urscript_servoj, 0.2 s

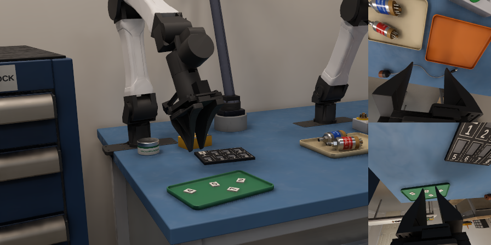R joints 10 -10 129 35 87 -5, 343 -246 62, 43 12 -89, -26 96 1, 26. L joints 0 27 73 83 88 0, 397 294 117, -4 -3 -100, 0 100 -3, 75. Camera 1193 -560 310, -92 32 -21, 33 94 -4
servoj([0.1725, -0.1724, 2.2445, 0.6053, 1.5223, -0.0815]) # right
rq_move(166) # right
servoj([0.0026, 0.4684, 1.2662, 1.4450, 1.5401, 0.0011]) # left
rq_move(0) # left

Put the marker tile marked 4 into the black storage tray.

servoj([0.0734, -0.0377, 2.1360, 0.5982, 1.4261, -0.2985]) # right
